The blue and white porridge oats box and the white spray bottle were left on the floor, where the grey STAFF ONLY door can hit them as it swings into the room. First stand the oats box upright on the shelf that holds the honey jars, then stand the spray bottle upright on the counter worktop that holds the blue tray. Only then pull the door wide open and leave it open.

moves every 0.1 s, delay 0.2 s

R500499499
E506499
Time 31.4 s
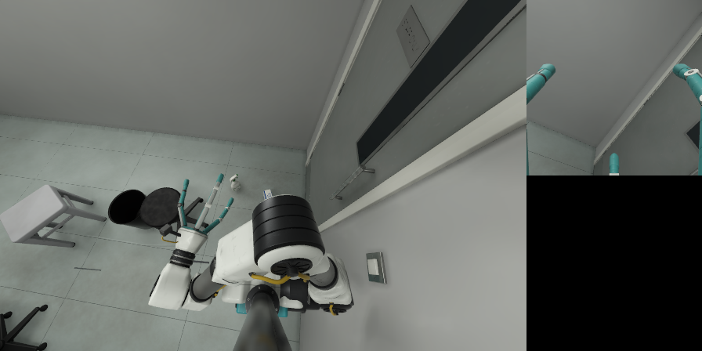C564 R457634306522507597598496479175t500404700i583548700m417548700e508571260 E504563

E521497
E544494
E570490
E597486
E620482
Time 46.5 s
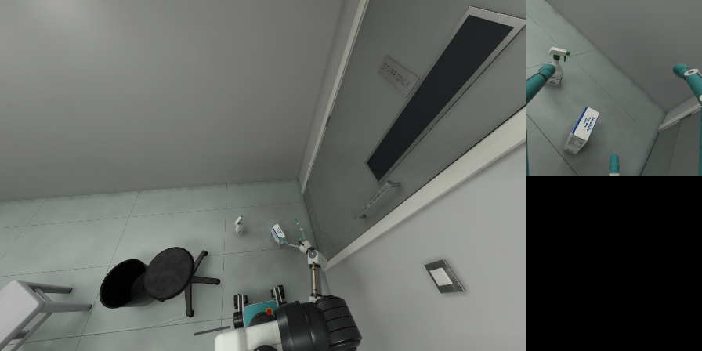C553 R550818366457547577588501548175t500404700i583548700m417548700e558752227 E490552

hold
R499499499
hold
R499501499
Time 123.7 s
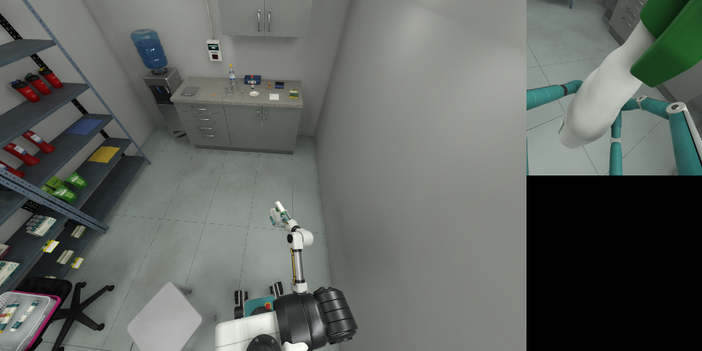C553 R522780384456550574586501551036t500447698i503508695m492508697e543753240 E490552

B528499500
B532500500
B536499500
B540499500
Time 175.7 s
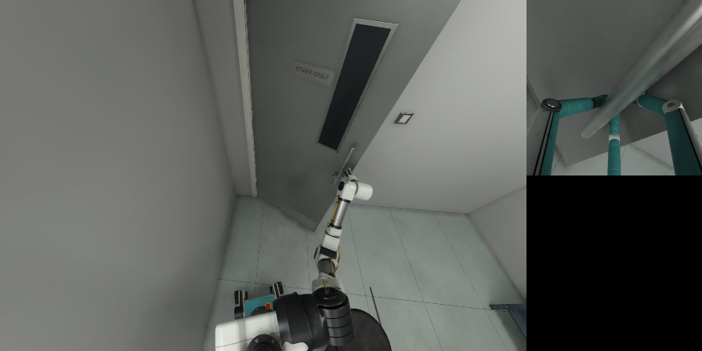C553 R617718425502556583600501497007t500490699i508505700m491505700e575731302 E490552

R502498502 B496500500
R502498502 B496500500
R503498501 B497501500
R503498500
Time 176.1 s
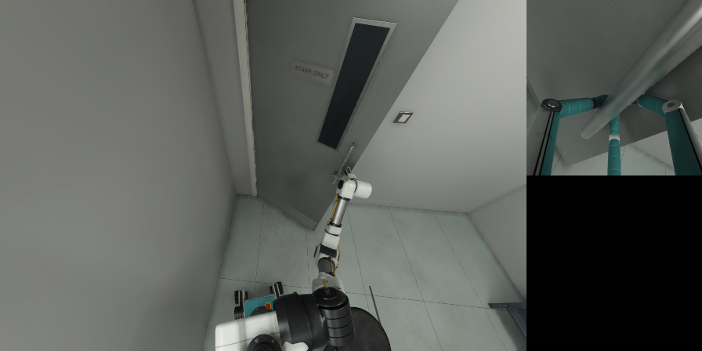C553 R617718427502556583600500497007t500490699i508505700m491505700e575730303 E490552

B499500500
hold
R503498498 B499500500
R503498499 B499500500
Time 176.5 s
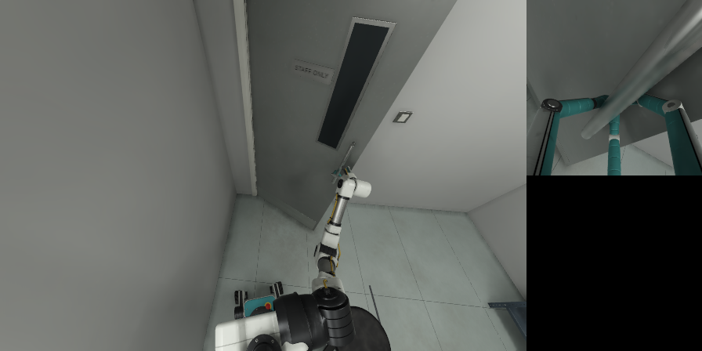C553 R617718428502556583600500497006t500491699i508505700m491505700e575729304 E490552

R503498500 B497500500
R503498502 B496500500
R503498503t500508497 B495501499
R502498505 B493501499
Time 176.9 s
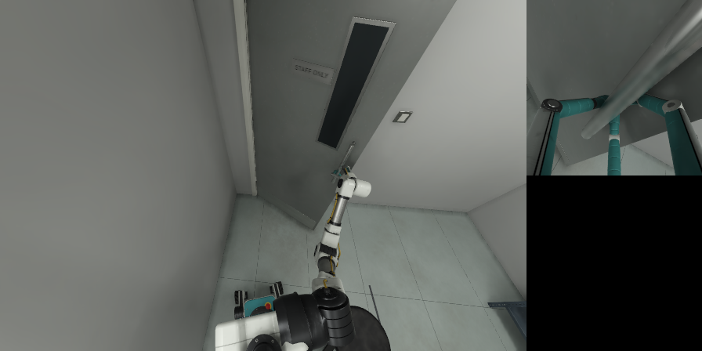C553 R617718429502556583600501497006t500491699i508505700m491505700e575729304 E490552

R502498506t500509497 B491501500
R502498507 B490501500
R503498510 B490502500
R503498512 B488502500
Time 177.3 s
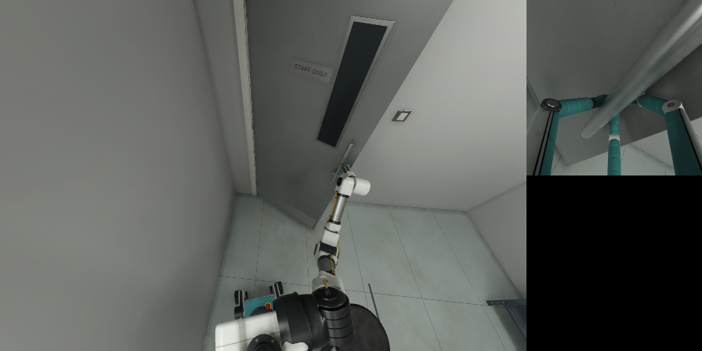C553 R616718431502556583600501497007t500490699i508505700m491505700e575728306 E490552

R503498513 B487501500
R503498514 B486501500
R503498516t500511497 B486502500
R503498517 B485502500
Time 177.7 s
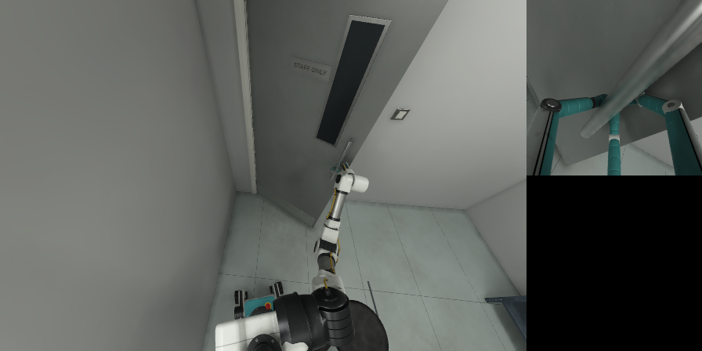C553 R616718437502556583600501497008t500489700i508505700m491505700e575725309 E490552

R502498517t500512496 B484502499
R503498518t500512496 B483502499
R503498518 B483502500
R504498518t500513495 B484502500
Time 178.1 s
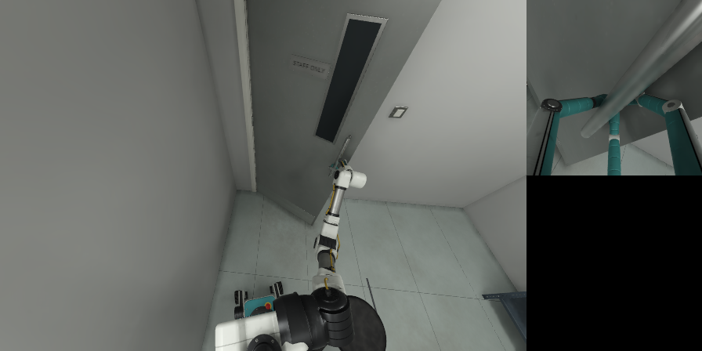C553 R615718443502556583600501497008t500488700i508505700m491505700e574721313 E490552

R504498518t500513495 B484502500
R504498518t500514495 B483502500
R504498518 B483502500
R504498517 B484502499
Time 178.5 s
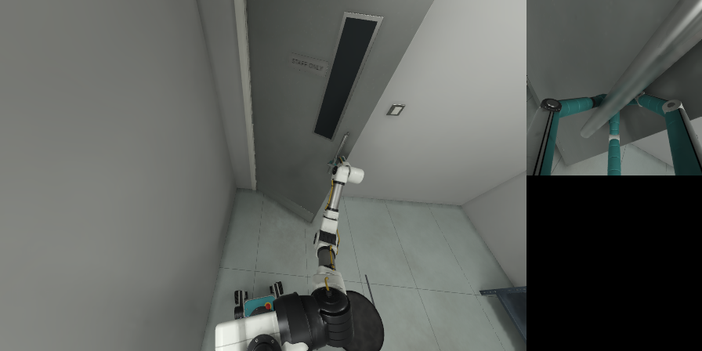C553 R615718450502556583600501497008t500489700i508505700m491505700e574716317 E490552

R504498516t500514495 B485502499
R505498515 B486502500
R505498514 B486502500
R505498513 B487501500
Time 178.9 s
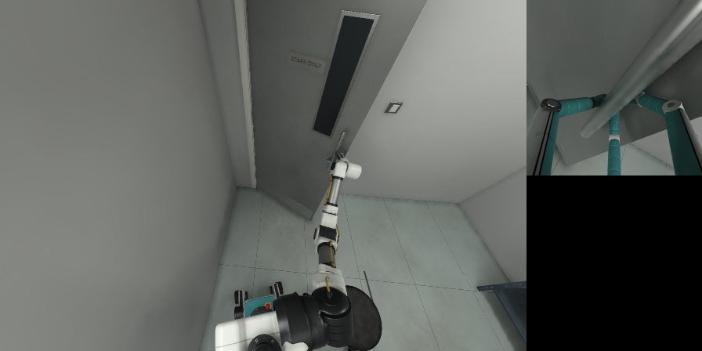C553 R614718456502556583600501497008t500489700i508505700m491505700e574712321 E490552

R505498512t500515494 B488501500
R505498510 B490501500
R505498509 B491501500
R505498507 B492501500
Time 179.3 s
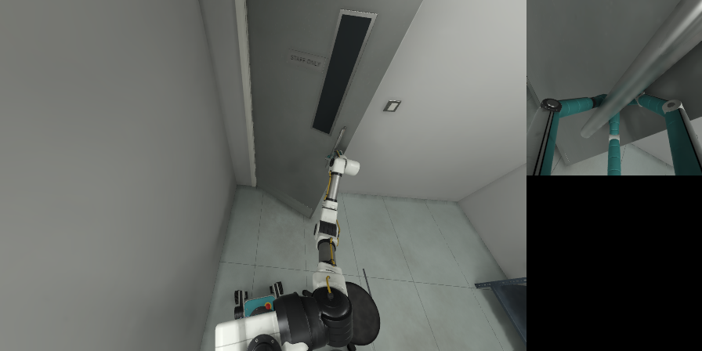C553 R614718463502556583600501497007t500489700i508505700m491505700e573706325 E490552

R505498505 B493501500
R505498503t500514495 B495501499
R505498501 B496501499
hold
